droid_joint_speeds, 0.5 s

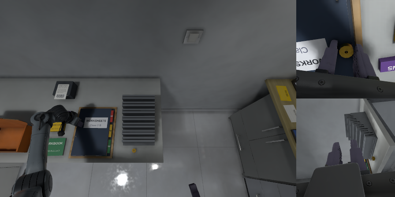R joints -44 35 -57 88 71 43 121, 108 -211 151, 97 25 -3, 0 -10 -99, 20. L joints 12 24 11 61 -62 -66 24, 439 448 41, 0 0 -100, 33 94 0, 32. Torso joints 618. Base. Head 0 66. Camera 220 0 922, 41 0 -91, 0 -100 0

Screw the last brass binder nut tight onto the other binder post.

[0.00, 0.00, 0.00, 0.00, 0.00, 0.00, 0.00, 0.79, -0.08, -0.37, 0.46, 0.20, 0.67, -0.39, 1.12, 0.66, 0.000, 0.000, 0.000, 0.000, 0.00, 0.00]
